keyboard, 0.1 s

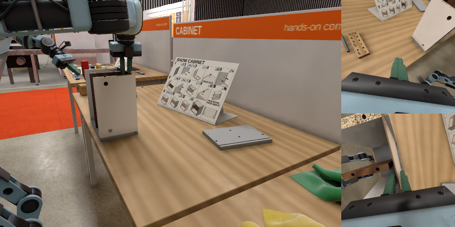R -177 142 880, -8 98 16, 88 0 47, 14. L -495 187 1175, 74 65 -19, -25 1 -97, 0. Base. Camera 1139, 0 33 94, 100 -1 0

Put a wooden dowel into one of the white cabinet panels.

R> r11
